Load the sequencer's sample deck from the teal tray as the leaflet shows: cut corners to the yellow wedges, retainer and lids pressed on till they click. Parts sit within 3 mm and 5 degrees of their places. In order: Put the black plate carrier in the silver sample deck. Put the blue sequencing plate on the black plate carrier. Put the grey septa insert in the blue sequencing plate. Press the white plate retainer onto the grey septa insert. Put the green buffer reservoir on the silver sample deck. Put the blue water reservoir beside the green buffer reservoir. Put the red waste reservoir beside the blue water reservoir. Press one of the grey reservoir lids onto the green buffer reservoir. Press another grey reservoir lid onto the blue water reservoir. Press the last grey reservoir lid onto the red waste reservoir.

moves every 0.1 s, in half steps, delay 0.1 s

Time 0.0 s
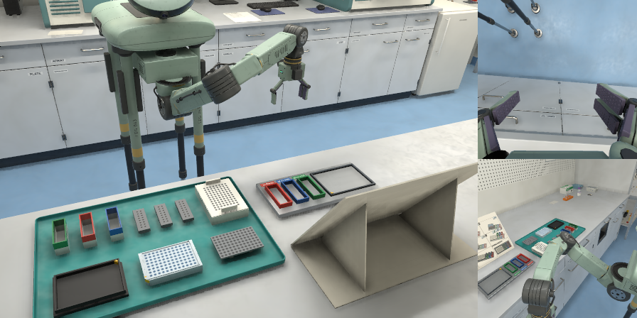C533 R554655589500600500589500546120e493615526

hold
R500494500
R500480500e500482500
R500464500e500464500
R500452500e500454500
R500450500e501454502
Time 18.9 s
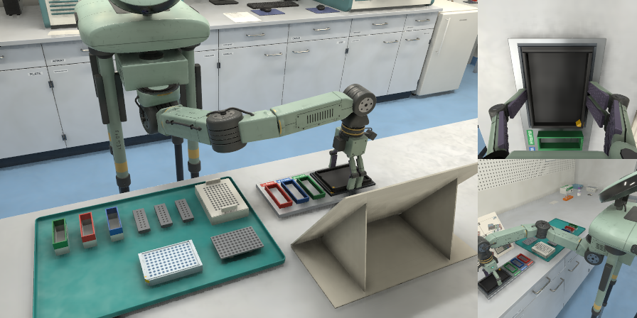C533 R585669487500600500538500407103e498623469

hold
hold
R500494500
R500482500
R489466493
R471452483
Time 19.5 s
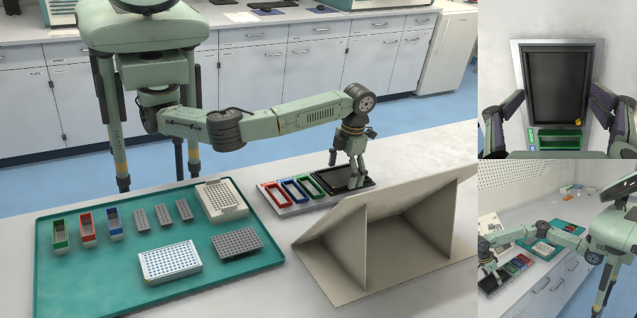C533 R585668487500600500538500407108e498623469

R441454466500500500493
R413468451
R395486441
R387496436
R383500434
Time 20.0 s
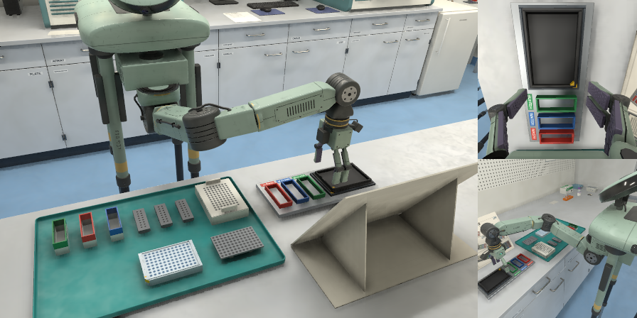C533 R568659478501600499538499407101e482618460

R383500434
R386500434
R385500433
R387502432e383494493
R387502429e383490502
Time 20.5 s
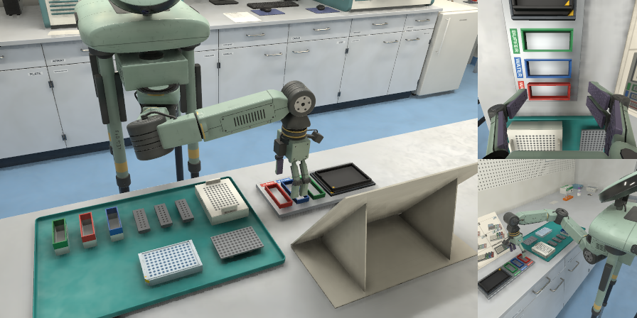C533 R537658460501600499538499407101e450619450

R389500428
R392500426
R392502421e404510515
R395500419e411488527
R398500415e419490529
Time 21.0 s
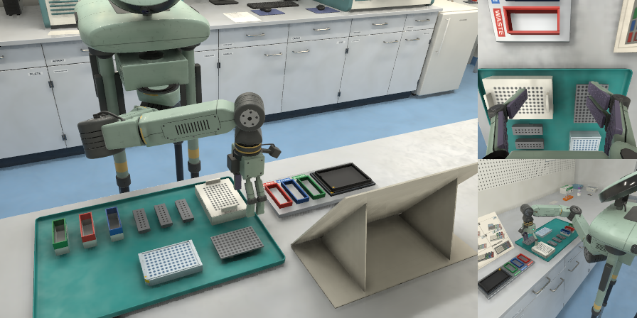C533 R508659441501600500538500407101e421620452

R403500412e437502523
R404500407e448516516
R407500407e459512514
R414502412e468486520
R422506421e477480519
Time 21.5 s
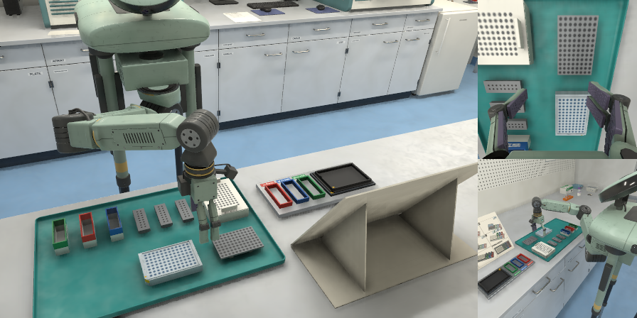C533 R482658418501600500538500407101e405621458

R439510437
R460520454
R479520473
R491514489
R499508498
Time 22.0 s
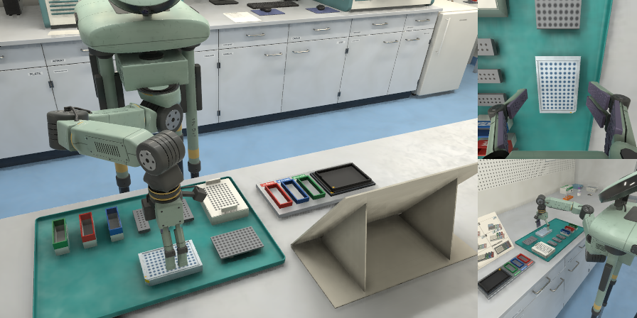C533 R468662404500600500538500407101e401621460

R500504500
hold
hold
hold
R501508502
R501520502
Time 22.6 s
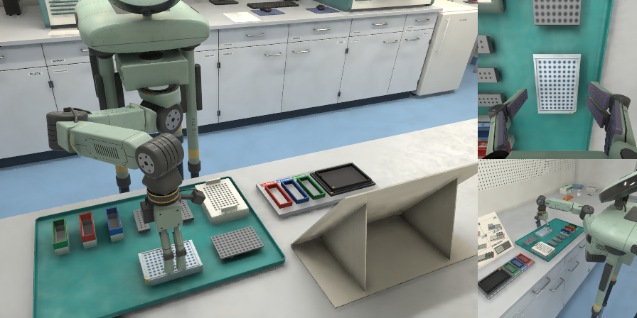C533 R467663403500600500538500407101e400621461

R500530500
R500532500
R500526500
R500518500
R500508500
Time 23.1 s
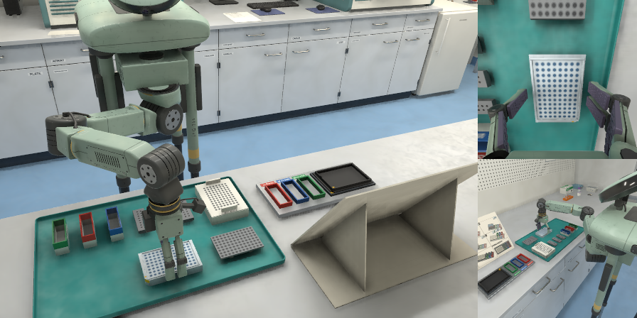C533 R468670403500600500538500407101e399624460

hold
hold
R500500500500498500471
hold
R500500500500500500500
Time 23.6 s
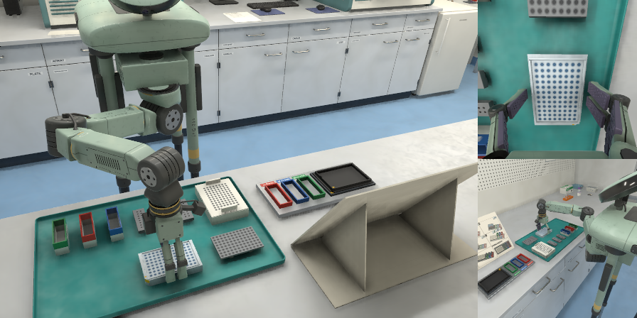C533 R468671403500600500538500408099e399625460

hold
hold
hold
hold
hold
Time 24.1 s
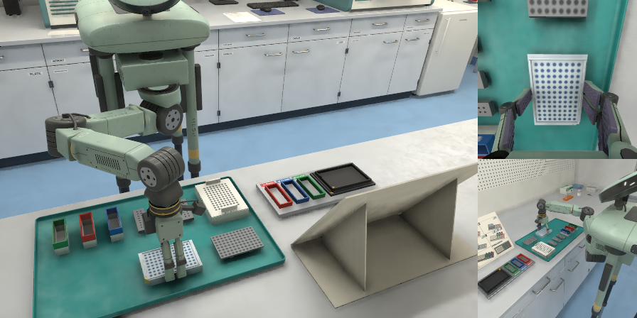C533 R468671403500600500538500408085e399625460

hold
hold
R500486500
R502472503
R514450515
R531436530
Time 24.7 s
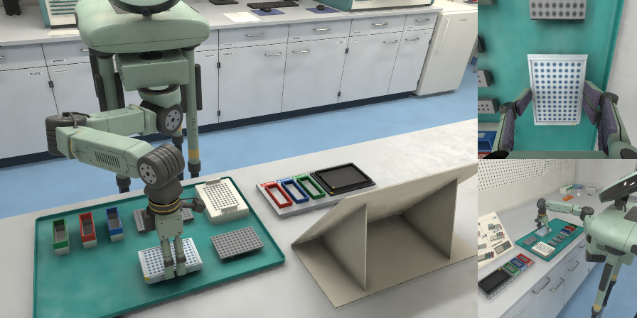C533 R468668404500600500538500408084e399623460

R554440556
R576456580
R588476591
R593488593
R596496593
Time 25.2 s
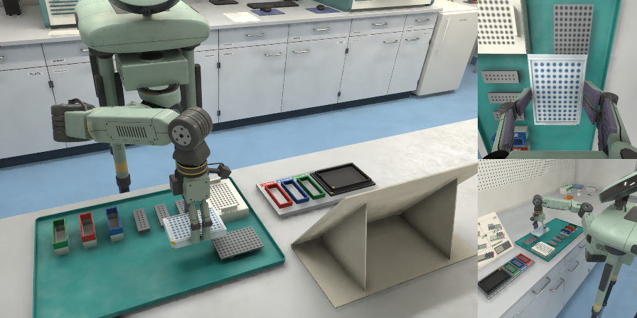C533 R483655419500600499538499408084e405615460

R599500591
R601500586
R605500581
R608500579
R609500576e598500484
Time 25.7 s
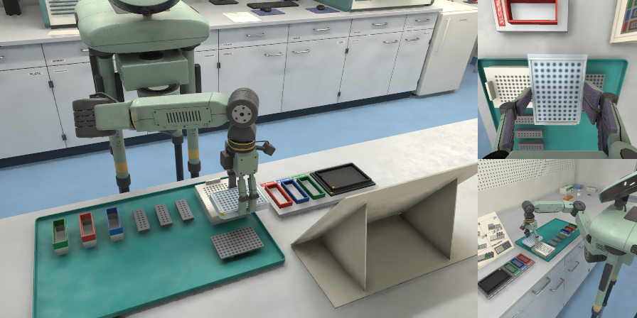C533 R510655442499600500538500408084e422610456

R609500573e604516482
R613502571
R617502571
R616500569
R617498566
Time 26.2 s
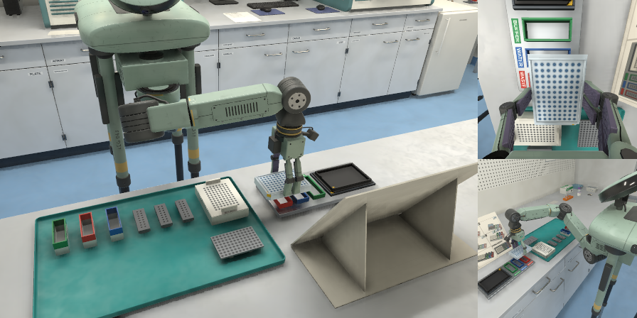C533 R539655462499600500538500408084e451610454

R615500563
R615500563
R615500563
R603502556
R589508548
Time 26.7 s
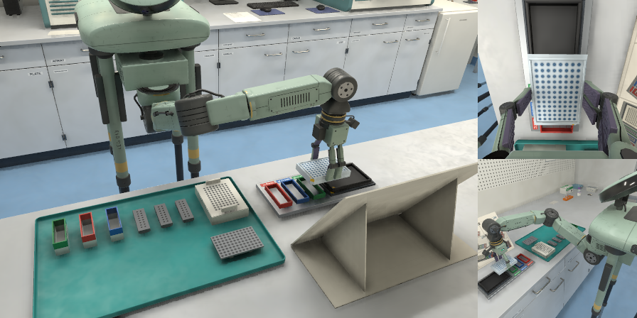C533 R570655479499600500538501408084e483610464

R563516534
R543522520
R522518510
R507510500
R501504497
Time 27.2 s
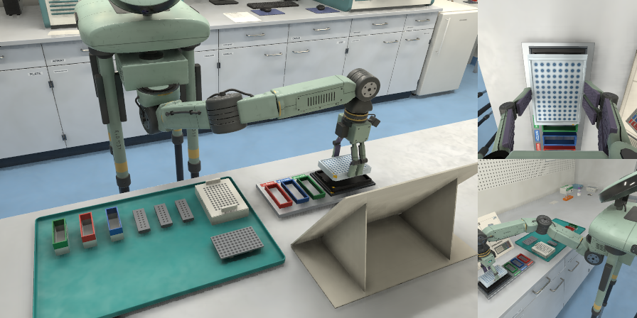C533 R585659488499600500538500408084e498613473

R499502498
hold
hold
R499510498
R499522498
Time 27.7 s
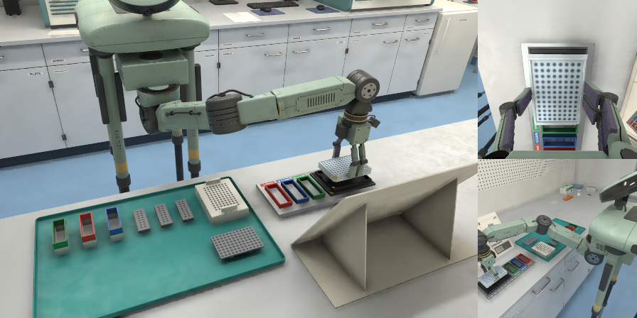C533 R585659487500600500538500408084e498613473

R499526498
R500522500
R500516500
R500514500
R500508500
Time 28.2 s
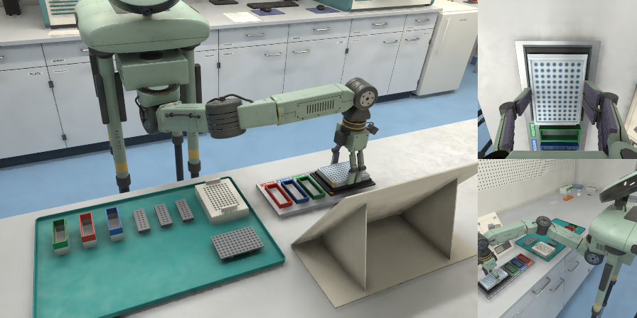C533 R585665487500600500538500408084e497616471

hold
hold
R500502500500500500514
hold
hold
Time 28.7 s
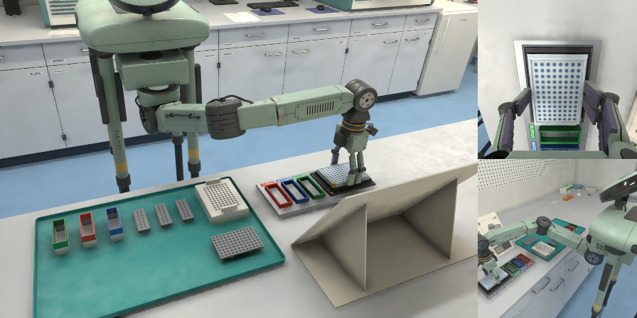C533 R585666487500600500538500408089e497616471

hold
hold
hold
R500492500
R500482500
R490472495
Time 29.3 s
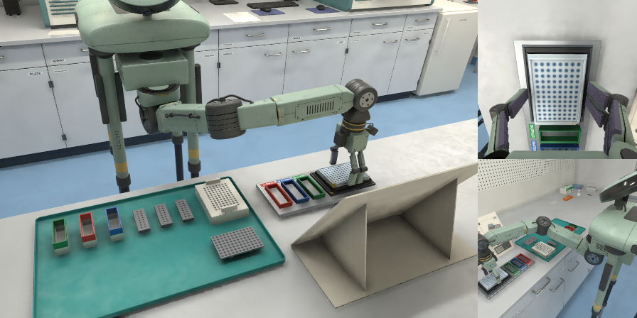C533 R585665487500600500538500408099e497616471

R472468485
R444474467500500500491
R418486452
R399496440
R392498440
